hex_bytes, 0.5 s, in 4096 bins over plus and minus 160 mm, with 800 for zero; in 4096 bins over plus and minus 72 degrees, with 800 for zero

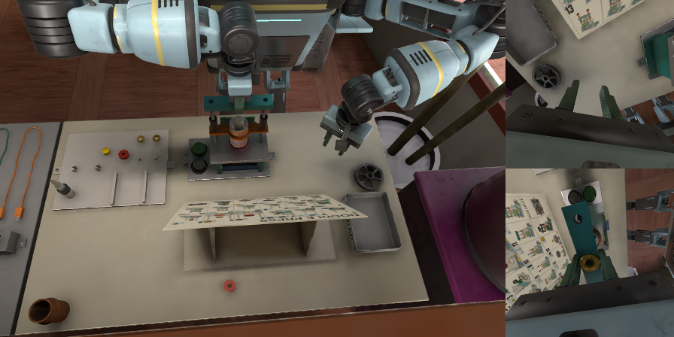R -11 594 467, 0 100 1, -8 -1 100, 32. L 253 723 427, 0 100 0, -81 0 58, 39. Base. Camera 866, 3 90 44, 100 -4 0

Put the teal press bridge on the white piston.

7FD806897800800800FFF800800800800800800A5B800800800
